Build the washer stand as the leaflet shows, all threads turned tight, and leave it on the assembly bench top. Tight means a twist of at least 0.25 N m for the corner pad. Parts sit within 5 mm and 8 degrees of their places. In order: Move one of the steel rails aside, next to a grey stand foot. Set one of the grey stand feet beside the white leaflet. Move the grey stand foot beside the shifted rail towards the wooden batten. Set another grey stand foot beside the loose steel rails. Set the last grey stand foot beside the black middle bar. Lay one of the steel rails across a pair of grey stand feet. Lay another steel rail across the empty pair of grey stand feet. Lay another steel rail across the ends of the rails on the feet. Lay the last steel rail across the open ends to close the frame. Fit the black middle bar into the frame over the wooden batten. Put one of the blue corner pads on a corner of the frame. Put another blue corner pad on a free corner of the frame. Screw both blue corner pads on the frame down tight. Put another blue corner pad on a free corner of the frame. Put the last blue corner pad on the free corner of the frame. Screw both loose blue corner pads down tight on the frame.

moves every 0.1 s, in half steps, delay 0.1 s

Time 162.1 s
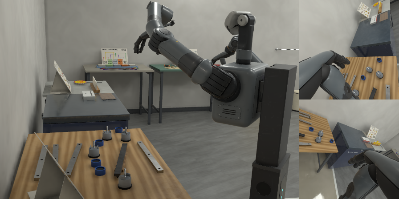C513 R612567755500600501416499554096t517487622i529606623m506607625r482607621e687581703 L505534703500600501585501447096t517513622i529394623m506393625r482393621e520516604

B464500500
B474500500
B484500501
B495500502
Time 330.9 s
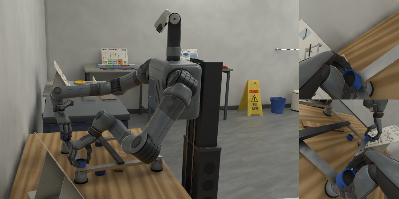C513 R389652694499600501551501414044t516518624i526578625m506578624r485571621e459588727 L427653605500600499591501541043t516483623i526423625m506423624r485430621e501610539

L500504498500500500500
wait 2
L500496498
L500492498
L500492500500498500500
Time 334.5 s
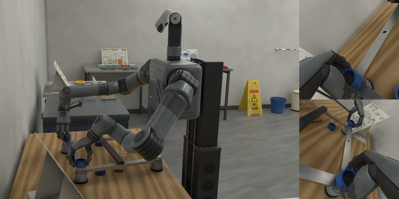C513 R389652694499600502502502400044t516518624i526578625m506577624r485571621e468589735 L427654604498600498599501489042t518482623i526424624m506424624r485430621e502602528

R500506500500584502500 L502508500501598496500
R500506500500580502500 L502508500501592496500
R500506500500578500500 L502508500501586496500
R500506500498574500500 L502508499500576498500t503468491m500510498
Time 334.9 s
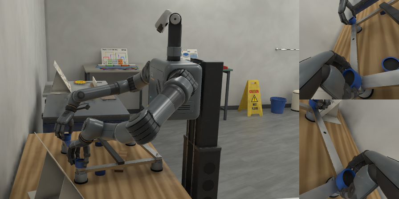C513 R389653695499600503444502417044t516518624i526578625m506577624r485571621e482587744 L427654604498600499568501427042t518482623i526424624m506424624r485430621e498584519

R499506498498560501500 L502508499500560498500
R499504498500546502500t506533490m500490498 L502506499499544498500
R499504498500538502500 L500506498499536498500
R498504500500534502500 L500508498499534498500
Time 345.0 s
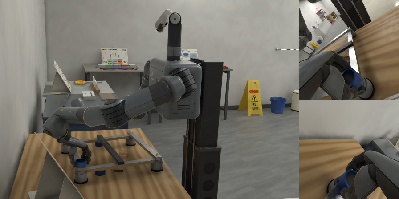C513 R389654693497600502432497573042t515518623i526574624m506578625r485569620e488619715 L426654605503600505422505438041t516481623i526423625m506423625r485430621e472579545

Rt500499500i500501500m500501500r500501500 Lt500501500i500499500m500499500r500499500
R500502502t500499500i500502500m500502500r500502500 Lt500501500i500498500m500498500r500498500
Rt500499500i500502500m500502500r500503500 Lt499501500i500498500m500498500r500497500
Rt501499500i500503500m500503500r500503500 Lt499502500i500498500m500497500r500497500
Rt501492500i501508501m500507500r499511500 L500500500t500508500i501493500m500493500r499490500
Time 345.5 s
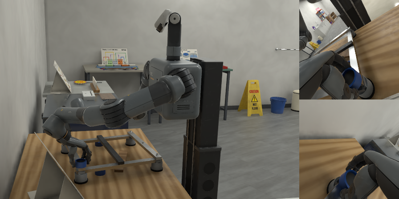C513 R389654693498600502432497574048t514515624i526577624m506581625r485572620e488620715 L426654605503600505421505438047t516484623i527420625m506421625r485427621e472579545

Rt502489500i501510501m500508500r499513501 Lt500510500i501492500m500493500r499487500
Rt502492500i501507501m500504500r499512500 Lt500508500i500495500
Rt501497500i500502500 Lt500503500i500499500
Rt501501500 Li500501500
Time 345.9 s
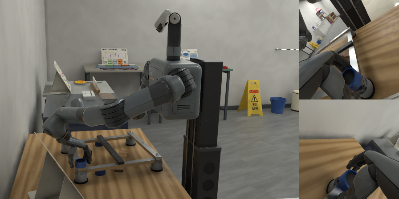C513 R389654693498600502433497574064t516506624i527586625m506587625r484586621e487620715 L426654605503600505421505438062t516493623i527413625m506414625r484415621e472579545

Rr500501500 Lr500499500
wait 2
R511484507 L500478500
R522468518500496500500t500497500i500504500m500502500r500503500 L500452498
R538468530500480500500m500503500r500504500 L501422494
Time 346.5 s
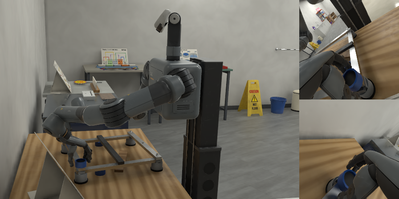C513 R391651695498600502432497573063t517507624i527586625m506587625r484587621e489619717 L426649605503600505421505438062t516492623i527414625m506414625r484414621e472577544

R551478537500458498500t500497500i500504500 L503404486e501454469
R557486543500440498500 L501394471498492500500e511446457
R562490548500428498500 L502400457498480500500e524450444
R569494552500422498500 L502418443500458500500e545458427
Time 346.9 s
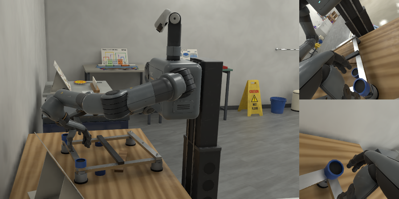C513 R401648702498600502411498546069t517504624i527590625m506590625r484590621e502615728 L426631601502600504424504435062t516492623i527414625m506414625r484414621e473569538

R575496556500422498500 L502436435500436498500e566466415
R577502556500422498500 L503452422500424498500e584468412
R573508553500424498500 L503460414502424500500e592462418
R564514549500424498500 L502466408502424500500
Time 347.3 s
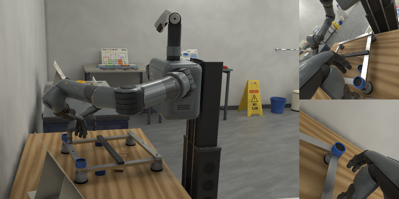C513 R419648715499600502402500483069t517504624i527590625m506590625r484590621e527587749 L427617583499600505468505405062t516492623i527414625m506414625r484414621e491559516

R553524544499428498500 L501466403500424498500
R546542540498452500500 L501468397500424498500
R541556535500478500500 L499470395500424500500
R529558524 L502472402498426500500
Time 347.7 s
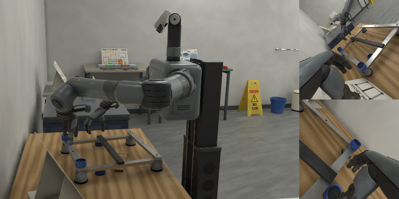C513 R429656723499600502415500448069t517504624i527590625m506590625r484590621e527569754 L427610561497600505525505403062t516492623i527414625m506414625r484414621e513551505

R516550512 L504470410499426498500e583448488
R505530505 L501472414499424496500
L499472413499424496500
L500472409497424497500
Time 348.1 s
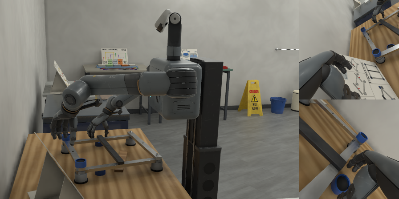C513 R431663725499600502415500447069t517504624i527590625m506590625r484590621e527571754 L427604544497600502568504427062t516492623i527414625m506414625r484414621e526543504

L500470407497424497500
R502500500500498500500 L501472412499430498500
R500500500 L501476420499436498500
L499480438499448498500
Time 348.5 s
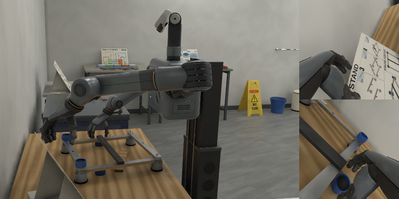C513 R431663725499600502415501447069t517504624i527590625m506590625r484590621e527571754 L428598525498600500596502472062t516492623i527414625m506414625r484414621e538537505

L498486458499464498500
L499494477498482500500
hold
L502500500500500500500
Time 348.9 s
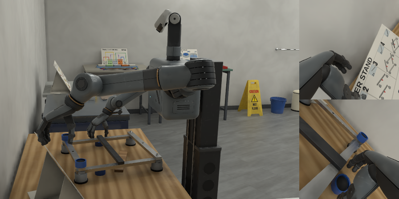C513 R431663725500600502415501447069t517504624i527590625m506590625r484590621e527570754 L428595517499600499600501494062t516492623i527414625m506414625r484414621e541536505

hold
L500500500
hold
R500504500
R500518500
R500532502t500503500i500499500m500497500r500497500
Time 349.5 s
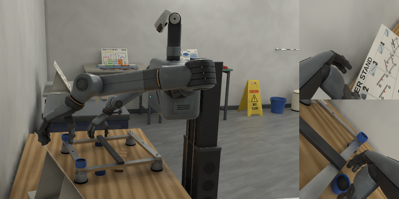C513 R431663725500600502415501447069t517504624i527590625m506590625r484590621e526571754 L428595517499600499600501494062t516492623i527414625m506414625r484414621e541536505

R499538504500502500500t500505500i500497500m500495500r501494500
R500538502
R500524500t500504500i500497500m500496500r500496500
Rt500503500i500497500
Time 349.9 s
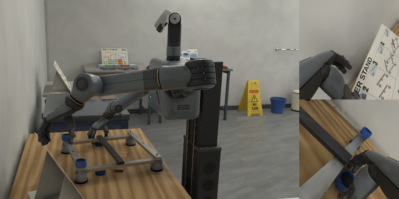C513 R431671725500600502415501448062t517508624i527587625m506586625r484585621e525576753 L428595517499600499600501494062t516492623i527414625m506414625r484414621e541536505

Ri500496500
Rt500502500i500499500m500499499r500496500
Rt500513499i500494500m500495499r500495500
Rt500504500i500497500m500495500
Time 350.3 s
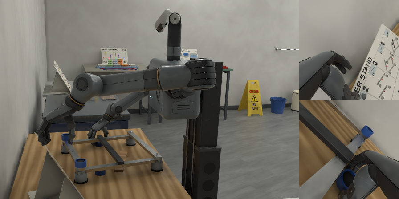C513 R431672725500600502415501447057t517510624i527584625m506583625r484583621e525576753 L428595517499600499600501494062t516492623i527414625m506414625r484414621e541536505

Rt500504500i500496500m500495500r500495500
Rt500501500m500499500
Rt501516498i499492499m500497499
Rt502528494i499486498m500494499
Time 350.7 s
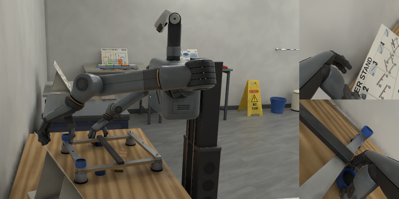C513 R431672725500600502415501447048t517515624i527581625m506579625r485577621e525576753 L428595517499600499600501494062t516492623i527414625m506414625r484414621e541536505

Rt503532491i499483497m500492498
Rt503528492m500491498
Rt503526493i499482497m500489498r500497500
Rt503523494i499483497
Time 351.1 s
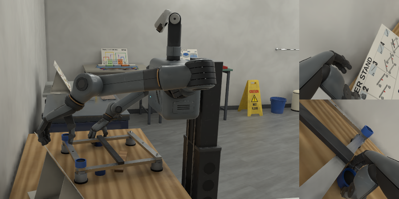C513 R431672725500600502415501447044t516520623i527580625m506581625r485576621e525576753 L428595517499600499600501494062t516492623i527414625m506414625r484414621e541536505

Rt503521495i499484498m500489498
Rt503519496i499486498m500491498
R500496500t503517497i499488499 L501502504
R500480500t502515497i499489499m500492499 L503508521
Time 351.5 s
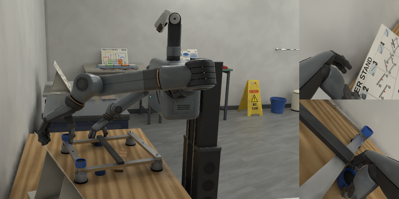C513 R431672725500600502415501447044t516520623i527580625m506580625r485573621e525576753 L428595517499600499600501494062t516492623i527414625m506414625r484414621e541536505

R500458500m500493499 L508516543500498500500t500503500i500498500m500497500r500497500
R500432500 L514526569500496500500t500504500i500497500m500496500r500496500
R500410500e526462502 L517534591500496500500
R500400500e543490492 L519540606500496500500
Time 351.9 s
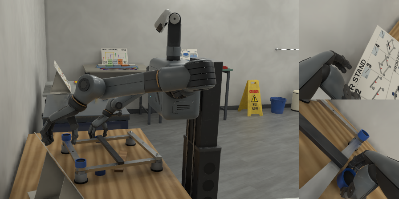C513 R430663725500600502415501448044t517519623i527580625m506580625r485573621e526571754 L429599526499600499600501495066t516494623i527412625m506412625r484412621e541537505

R500404500t502517497e548522483 L521544614500496500500
R500424500e540536481 L521544616500496500500
R498448500e524532485 L518542610502496500500
R498474500e510518492 L514532584502496500500
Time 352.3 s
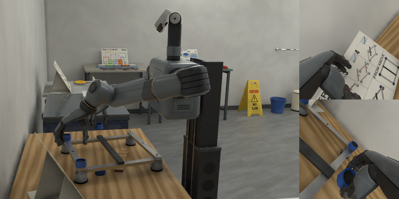C513 R431642725500600502415501448044t517519623i527580625m506580625r485573621e537574750 L434609553499600498600501499069t516496623i527411625m506410625r484410621e532545503

L509520556
R500500500 L506516543e476548496
L506516541e477588501
L507516539500498500500e484612504
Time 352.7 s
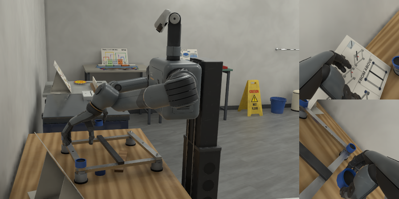C513 R431640725500600502415501448044t517519623i527580625m506580625r485573621e537575750 L435613564499600499600501500069t516496623i527411625m506410625r484410621e527551503

L507518545e480620516
L513528573500496500500e459624533
L518538603500496500500
L519544616500496500500
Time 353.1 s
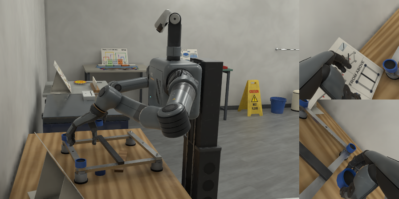C513 R431640725500600502415501448044t517519623i527580625m506580625r485573621e537575750 L437618575499600499600501502069t516496623i527411625m506410625r484410621e521576506

L518544618500496500500
L521546616500496500500
L519550614500496500500e432562582
L519560608500496500500e444554583
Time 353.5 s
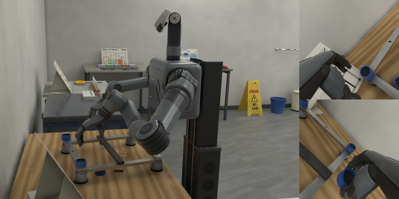C513 R431641725500600502415501448044t517519623i527580625m506580625r485573621e537575750 L441628600499600499600501505069t516496623i527411625m506410625r484410621e505595521

L516570595500496500500e463548575
L515580574e483542560
L510586552e497534545
L508590535e507528531
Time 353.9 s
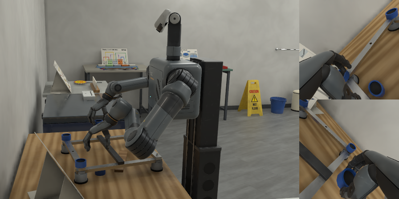C513 R431641725500600502415501448044t517519623i527580625m506580625r485573621e537575750 L445642621499600498600501508069t516496623i527411625m506410625r484410621e497605537

L505586522e511522521
L501570511e512514511
L500550502
L500524500
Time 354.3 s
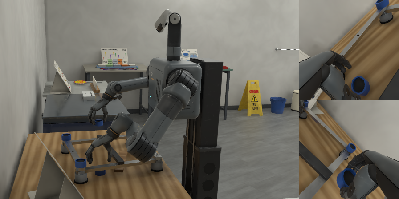C513 R431640725500600502415501448044t517519623i527580625m506580625r485573621e537575750 L446662626500600498600501508069t516496623i527411625m506410625r484410621e499610542

hold
hold
hold
hold
L500518498
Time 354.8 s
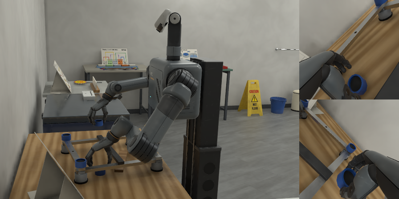C513 R431641725500600502415501448044t517519623i527580625m506580625r485573621e537575750 L446663626499600499600501508069t516496623i527411625m506410625r484410621e499611542

L500534498500498500500t501496500i500501500m500503500r500502500
L502540499t501494500i500504500m500505500r500505500
L502536499
L500524498t500496500i500504500m500505500r500505500
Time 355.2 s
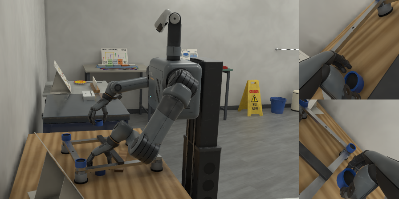C513 R431640725500600502415501448044t517519623i527580625m506580625r485573621e537575750 L446670626500600499600501509062t517492623i527413625m506413625r484413621e500612543

L500508500t500499500i500499500m500500499
L500500500t500494500i500502500m500502500
Lt500498500m500502500r500502500
Lt500495500i499507500m500508500r500505500
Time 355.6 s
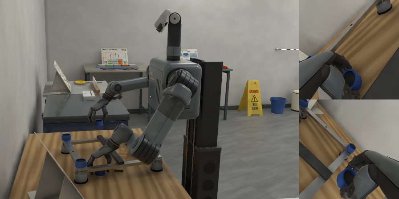C513 R431641725500600502415501448044t517519623i527580625m506580625r485573621e537575750 L446672626499600499600501509056t517488623i527415625m506416625r484417621e501613544

Lt500496500i499510500m500505500
Li500504500m500505500r500505500
Lt500501500i500501500m500501500r500505500
Lt501489499i500506499m500503499r500505500
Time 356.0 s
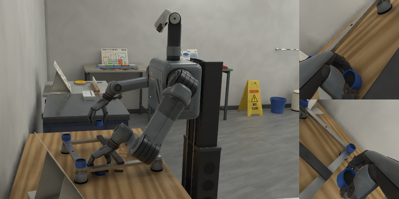C513 R431641725500600502415501448044t517519623i527580625m506580625r485573621e537575750 L446672626499600499600501509048t517486624i526421625m506422625r485423621e501613544

Lt502476496i499513498m500506499
Lt502467492i499518496m500509498
Lt502471493i499517497r500501500
Li499518497m500511498r500503500
